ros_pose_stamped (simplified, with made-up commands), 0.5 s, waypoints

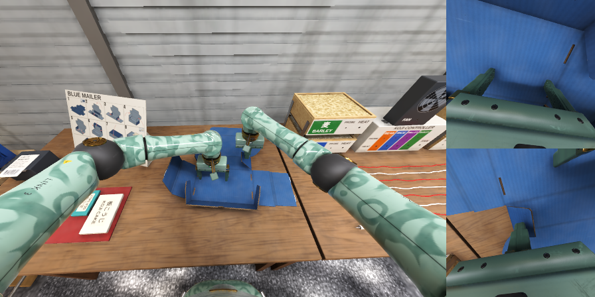R 598 -108 56, 2 -1 -100, 6 100 -1, 0. L 509 43 15, 0 0 -100, 8 100 0, 103. Base. Head 0 46. Camera 148 0 567, 70 0 -72, 0 -100 0
right_pose: {position: {x: 0.5976, y: -0.1080, z: 0.0556}, orientation: {x: 0.030, y: 1.000, z: -0.007, w: 0.008}}
right_gripper: {position: 0.0000}
left_pose: {position: {x: 0.5089, y: 0.0430, z: 0.0148}, orientation: {x: 0.038, y: 0.999, z: 0.000, w: 0.001}}
left_gripper: {position: 0.1034}
base: {forward: 0.0000, left: 0.0000, turn_left: 0.000}
head: {pan: 0.001, tilt: 0.802}

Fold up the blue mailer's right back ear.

right_pose: {position: {x: 0.5948, y: -0.1301, z: 0.0772}, orientation: {x: 0.024, y: 1.000, z: 0.000, w: 0.012}}
left_pose: {position: {x: 0.5089, y: 0.0448, z: 0.0035}, orientation: {x: 0.039, y: 0.999, z: -0.001, w: -0.002}}
left_gripper: {position: 0.1040}
base: {forward: -0.0004, left: 0.0005, turn_left: 0.000}
